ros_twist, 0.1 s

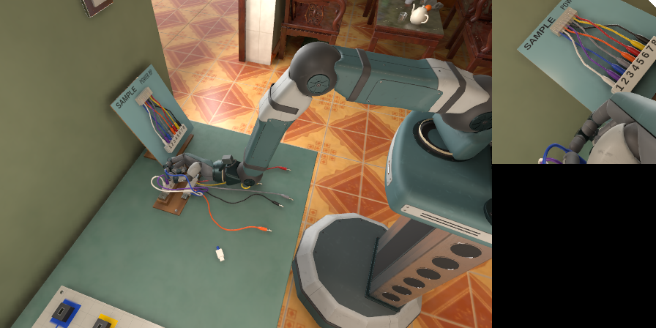R 685 291 72, 51 86 2, 86 -51 -8, 0, tips 18 38 106, 19 56 108, 7 45 62. Base. Camera 291 617 704, 26 -57 -78, -91 -42 1

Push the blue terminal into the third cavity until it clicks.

twist: {linear: {x: 0.002, y: -0.004, z: -0.010}, angular: {x: -0.30, y: -0.10, z: 0.00}}
gripper: {position: 0.000}
thumb: {thumb_x: 0.000, thumb_y: 0.000, thumb_z: 0.000}
index: {index_x: 0.000, index_y: 0.000, index_z: 0.000}
middle: {middle_x: 0.000, middle_y: 0.000, middle_z: 0.000}
cmd_vel: {linear: {x: 0.000, y: 0.000}, angular: {z: 0.00}}
